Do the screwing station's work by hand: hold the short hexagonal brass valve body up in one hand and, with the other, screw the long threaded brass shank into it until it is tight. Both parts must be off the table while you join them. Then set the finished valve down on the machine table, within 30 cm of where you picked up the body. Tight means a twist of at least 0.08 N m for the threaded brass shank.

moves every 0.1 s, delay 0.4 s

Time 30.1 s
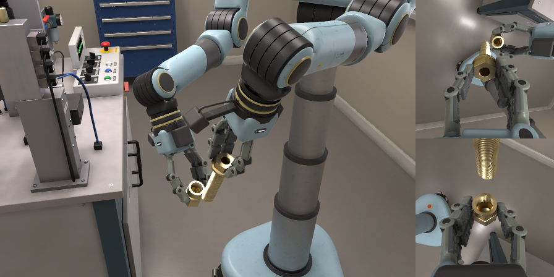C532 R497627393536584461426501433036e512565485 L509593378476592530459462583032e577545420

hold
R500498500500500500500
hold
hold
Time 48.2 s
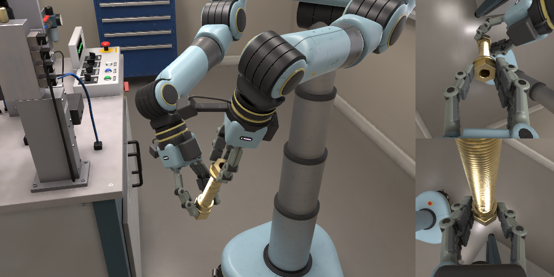C532 R500628389538585464430501429036e511560480 L508597380476592530513473595032e576546421

L501499502488550515500
L500499502488550515500
L501500502488550515500
L501500502487550515500
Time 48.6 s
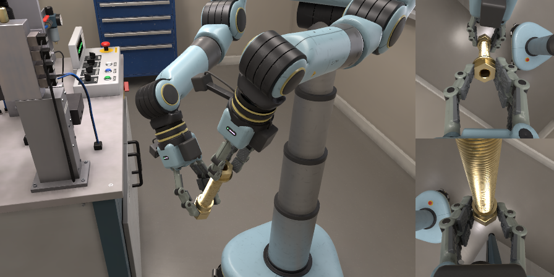C532 R500628389538585465430502429036e511560479 L508597380475592529578501563032e576546422

L501500501487550515500
L501500502488550515500
L500500502488550515500
L500500501488550515500
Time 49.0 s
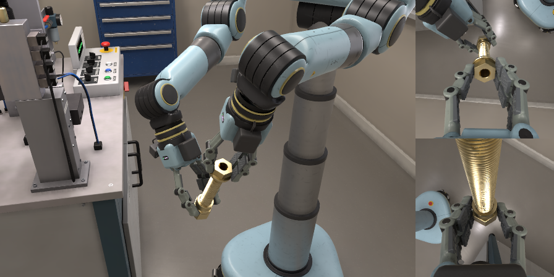C532 R500628389538585464430502429036e511560480 L508597380475592529596528492032e576546422

L501499501487550516500
L501499502487550516500
L501500502488550516500
L500500502488550516500
